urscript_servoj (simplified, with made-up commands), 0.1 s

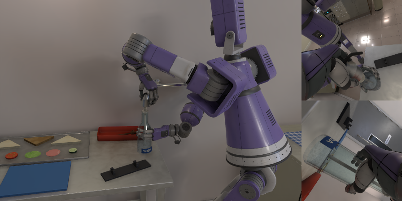R joints 77 16 -121 96 -63 -58 39, 442 122 893, 98 20 -2, -20 98 3, 64, tips 8 9 123, 18 88 125, 2 88 125, -14 84 122. L joints 136 25 -125 90 -42 90 46, 423 121 1070, 13 0 -99, 99 -4 13, 38, tips 14 -20 124, 20 -75 126, 3 -72 125, -13 -67 122. Torso joints 482. Base. Camera -361 1037 1522, 60 -72 -35, -77 -64 2
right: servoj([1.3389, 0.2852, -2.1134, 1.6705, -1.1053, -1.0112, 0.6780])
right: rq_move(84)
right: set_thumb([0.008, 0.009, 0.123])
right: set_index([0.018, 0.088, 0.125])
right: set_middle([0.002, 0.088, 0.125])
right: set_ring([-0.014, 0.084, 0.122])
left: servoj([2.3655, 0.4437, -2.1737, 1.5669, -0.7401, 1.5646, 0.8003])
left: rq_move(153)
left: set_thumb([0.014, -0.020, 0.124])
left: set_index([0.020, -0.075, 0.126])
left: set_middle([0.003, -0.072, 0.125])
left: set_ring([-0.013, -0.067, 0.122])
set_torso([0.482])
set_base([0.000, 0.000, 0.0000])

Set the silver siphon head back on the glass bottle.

right: servoj([1.3301, 0.2769, -2.1252, 1.6464, -1.0967, -1.0007, 0.6696])
right: rq_move(123)
right: set_thumb([0.018, 0.056, 0.111])
right: set_index([0.020, 0.061, 0.123])
right: set_middle([0.004, 0.074, 0.123])
right: set_ring([-0.012, 0.077, 0.121])
left: servoj([2.4048, 0.4979, -2.1989, 1.7361, -0.8548, 1.3878, 0.8789])
left: rq_move(192)
left: set_thumb([0.019, -0.063, 0.106])
left: set_index([0.020, -0.047, 0.118])
left: set_middle([0.004, -0.055, 0.118])
set_torso([0.480])
